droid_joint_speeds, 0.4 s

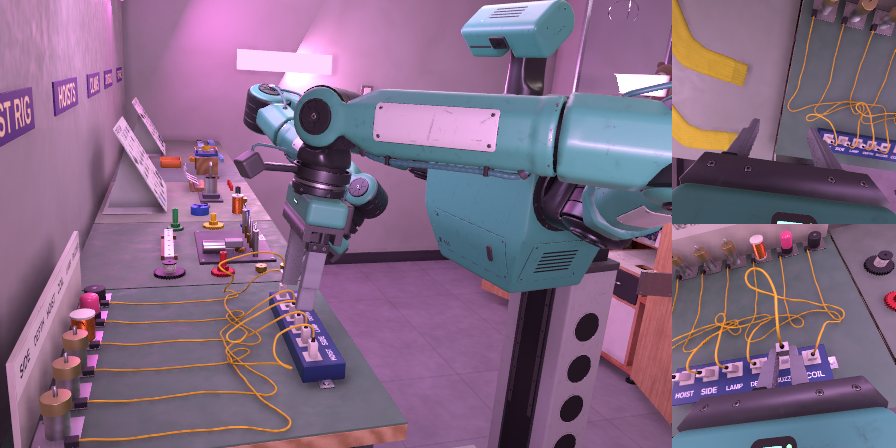R joints 104 27 -114 139 -132 92 -56, 468 -99 94, 67 -8 -74, -12 -99 0, 16. L joints 120 50 -110 106 -78 82 -133, 584 260 219, 15 -2 -99, -11 -99 1, 70. Torso joints 592. Base. Camera 811 878 480, -39 -88 -26, -92 39 6

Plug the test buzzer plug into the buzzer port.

[-0.12, -0.12, -0.14, 0.00, -0.26, 0.12, 0.15, 1.00, 0.00, 0.00, 0.00, 0.00, 0.00, 0.00, 0.00, 0.36, 0.001, 0.000, 0.000, 0.000]
